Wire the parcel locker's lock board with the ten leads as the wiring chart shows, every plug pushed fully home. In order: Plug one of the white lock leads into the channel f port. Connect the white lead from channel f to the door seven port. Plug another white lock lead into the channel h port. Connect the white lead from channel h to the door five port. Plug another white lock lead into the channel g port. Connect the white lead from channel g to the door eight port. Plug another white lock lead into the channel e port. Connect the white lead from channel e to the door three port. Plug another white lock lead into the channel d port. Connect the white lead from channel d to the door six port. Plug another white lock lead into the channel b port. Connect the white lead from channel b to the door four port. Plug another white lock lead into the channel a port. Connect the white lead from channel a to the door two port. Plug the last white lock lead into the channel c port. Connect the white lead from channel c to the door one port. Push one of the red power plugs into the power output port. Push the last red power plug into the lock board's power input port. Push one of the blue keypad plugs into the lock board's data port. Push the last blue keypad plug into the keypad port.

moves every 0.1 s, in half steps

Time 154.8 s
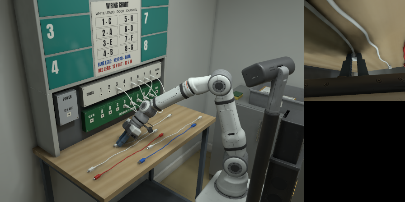C524 R461689543437574475537500407011e574601533

R501476498500504500500
R506448496500508500500
R516418491500518500500
R523406487500530500500
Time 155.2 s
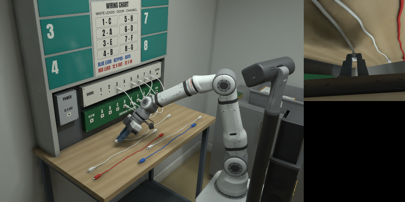C524 R462681542436574479531500405011e580599530

R529408489500538500500
R534418495500542500500
R537438504500542500500
R538454513500542500500
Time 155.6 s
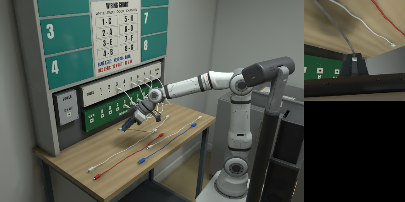C524 R469664541433574497504500400011e595597525

R538474526500542500500
R536488536498542499500
R529502544500542500500
R517510550500542500500
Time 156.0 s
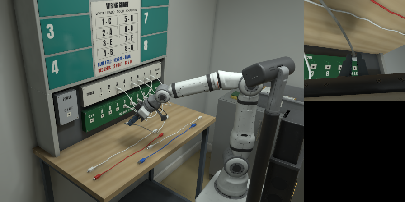C524 R476661548435574516476500403011e603596523

R498514554500542500500
R482514559500542500500
R460512567500542500500
R443508574500540500500
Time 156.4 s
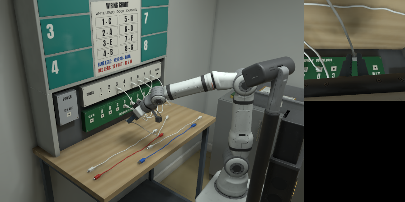C524 R474664558441574532452500412011e594597525

R431506578500530500500
R428502575501520503500
R440500560501510503500
R454500541
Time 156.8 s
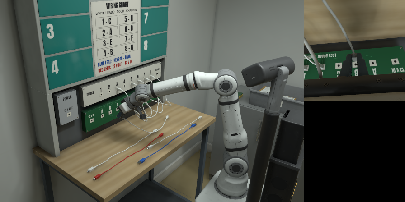C524 R459665574449574543436500423011e577600529

R476498521
hold
hold
hold
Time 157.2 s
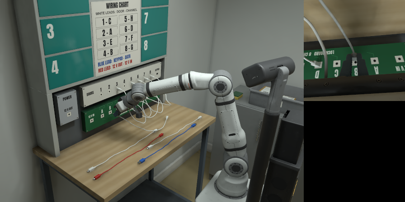C524 R456664576448574543436500423011e574601530

hold
R500500500
hold
R494500504
R483498513
R476498519
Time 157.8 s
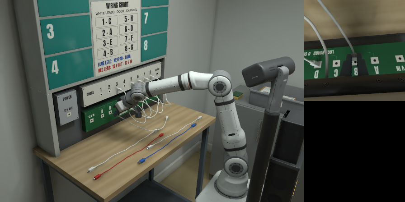C524 R454664577448574543436500423011e572601531

R478498520
R484498516
R485500514
R482502515
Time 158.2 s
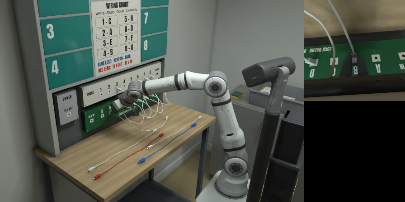C524 R451664580449574543436500423011e569602532

R481502519
R481504519
hold
hold
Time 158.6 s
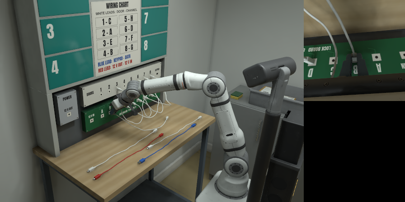C524 R450664581449575542436500423011e567603533

hold
R490502509
R494500504503500503514
R497500503
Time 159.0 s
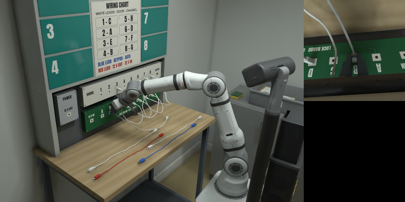C524 R450664581449575543436500423011e568603533

hold
hold
hold
hold
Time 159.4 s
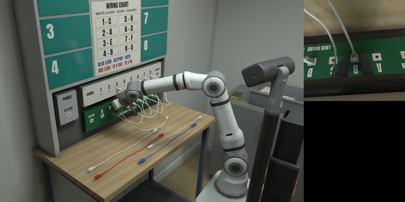C524 R450664581448574543436500423025e568603533

R501496496
R510480491
R524458481
R541434465
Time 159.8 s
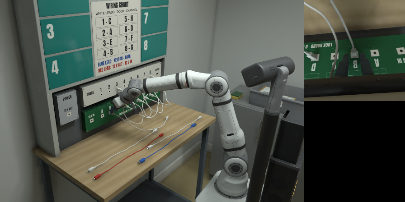C524 R453659579448574543436500423025e570602532

R554424453
R566430442
R579444436501502498500
R590470433501504498500
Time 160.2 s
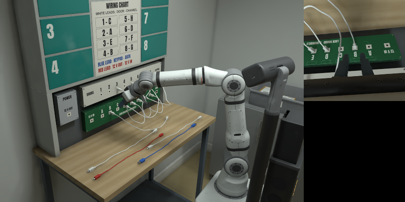C524 R467646567448574544435500424025e586598527

R599492439500508500500
R606516456498514499500
R611528472498520499500
R613536496499528497500
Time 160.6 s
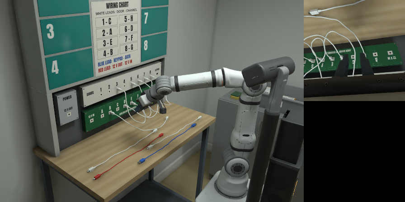C524 R488649559453574549428500431025e605596523

R616538514499534497500
R614540532499538497500
R612540544500542500500
R608538554500542500500
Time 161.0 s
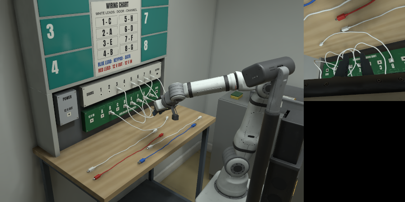C524 R508656565465574558414500449025e619598522

R607536558500542500500
R603536563499542497500
R600538566499544497500
R593540574501544498500
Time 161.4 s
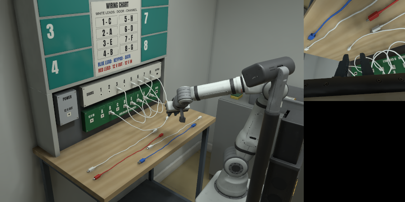C524 R531665579486574565402500479025e626599518

R585540580500542500500
R563546589500540500500
R539552598501538498500
R501552596501530498500
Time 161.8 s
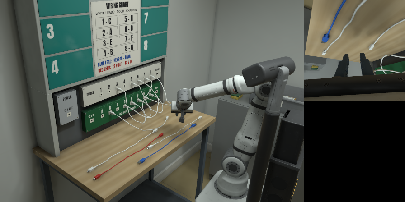C524 R542672594502574567400500503025e618598515

R468548588500520500500
R441538581500510500500
R426528574
R434518558
